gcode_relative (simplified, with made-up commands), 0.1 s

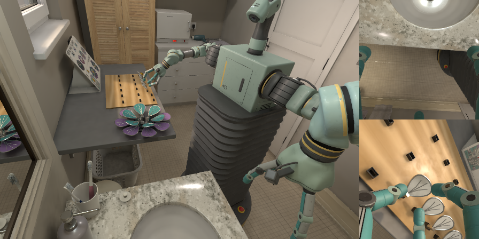R 281 -578 80, 69 -13 -71, 18 -92 35, 40, tips 0 -28 147, 25 14 147, -24 14 147. L 372 476 276, 0 0 -100, 40 -91 0, 142, tips 0 82 147, 71 -41 147, -71 -41 147. Base. Camera 720 563 645, -44 -69 -58, -87 48 9

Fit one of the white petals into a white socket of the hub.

T1 G91 G1 X2.6 Y-0.2 Z-2.0 A0.0 B0.0 C0.2 S40.6
